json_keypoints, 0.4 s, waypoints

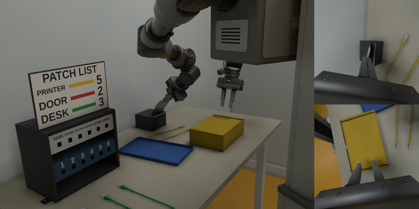R 502 -175 141, -18 33 -93, 88 47 0, 30. L 680 45 158, 74 20 -65, -64 -12 -76, 0. Base. Camera -512 626 501, 88 -39 -27, -42 -91 -4
{"right": {"points": [523.1, -214.5, 251.8, 480.0, -186.3, 140.6, 523.9, -162.7, 140.8]}, "left": {"points": [591.3, 20.8, 235.3, 673.2, 43.5, 150.0, 686.0, 45.9, 165.2]}, "base": [0.0, 0.0, 0.000]}

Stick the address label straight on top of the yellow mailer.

{"right": {"points": [523.5, -214.7, 251.4, 480.3, -186.6, 140.2, 524.2, -163.0, 140.3]}, "left": {"points": [550.0, 36.2, 262.2, 620.5, 16.1, 166.6, 634.8, 12.4, 180.1]}, "base": [-0.1, 0.0, 0.000]}
